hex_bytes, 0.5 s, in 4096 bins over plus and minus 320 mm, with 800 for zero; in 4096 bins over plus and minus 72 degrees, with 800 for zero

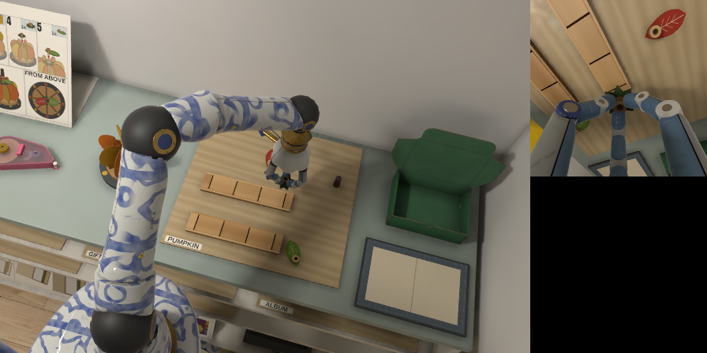R 123 1043 651, -2 100 1, 95 2 32, 12, tips 0 -13 146, 13 8 146, -12 7 146. Base. Camera 1145, 6 85 53, 100 -7 0

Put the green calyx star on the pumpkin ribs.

9C450A70E8027F8733FFF800800800800800800800800800800800800
